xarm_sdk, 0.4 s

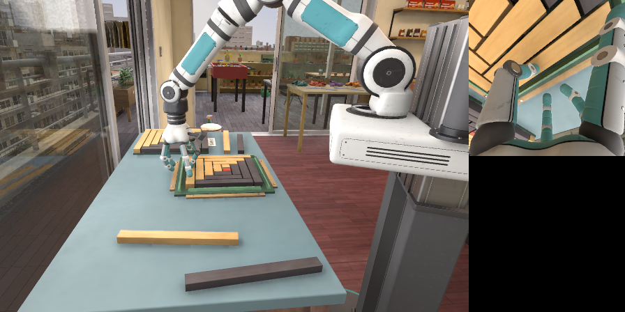R 634 8 41, -3 -2 -100, 91 41 -4, 51, tips 0 -34 149, 110 -36 132, 20 27 146, -19 27 146, -110 -35 132. Base. Camera 193 819 424, 27 -89 -36, -95 -30 3
arm.set_servo_cartesian([634.3, 7.7, 41.0, -177.7, 0.3, 114.0])
arm.set_gripper_position(276)
arm.move_thumb(0.0, -33.8, 148.6)
arm.move_index(110.4, -35.8, 131.5)
arm.move_middle(19.6, 27.4, 146.4)
arm.move_ring(-19.4, 27.4, 146.1)
arm.move_little(-109.8, -35.4, 132.1)
base.move(0.0, 0.0, 0.0)

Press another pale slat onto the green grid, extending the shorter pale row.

arm.set_servo_cartesian([628.1, -17.1, 64.0, -180.1, 0.2, 114.2])
arm.set_gripper_position(291)
arm.move_thumb(0.0, -36.5, 148.0)
arm.move_index(113.1, -36.4, 128.9)
arm.move_middle(20.3, 27.2, 145.7)
arm.move_ring(-19.6, 27.5, 146.1)
arm.move_little(-113.6, -36.7, 128.1)
base.move(0.1, 0.0, 0.0)
